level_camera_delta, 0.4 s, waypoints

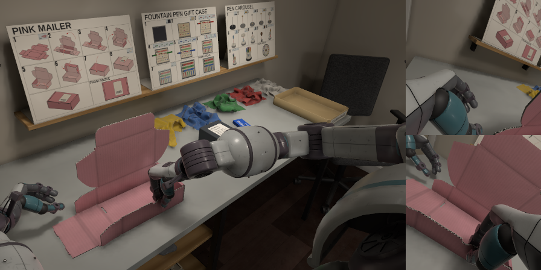R -57 709 747, -1 100 2, -68 -2 74, 0, tips 21 46 153, 30 63 155, 5 64 154. L -369 709 711, 60 56 57, 68 1 -73, 34, tips 21 -31 153, 30 -85 154, 6 -85 154. Base. Camera 763, 5 52 85, 100 -10 0

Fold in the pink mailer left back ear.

R501507500500500499501t503529487i499479490m501490495 L494505505499500499499t500500500m500501500 B500500500
